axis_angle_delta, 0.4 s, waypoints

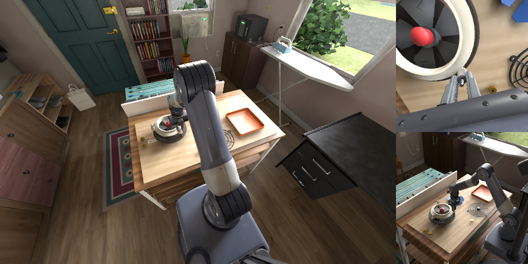R 551 32 143, -1 0 -100, 7 -100 -1, 19. Base. Head -22 52. Camera 11 126 797, 57 -23 -79, -37 -93 0

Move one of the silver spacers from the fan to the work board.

position: 0.0 0.0 1.7; rotation: 0.92 -0.31 -0.23 0.1; gripper: 1.6
head: 0.2 -0.2
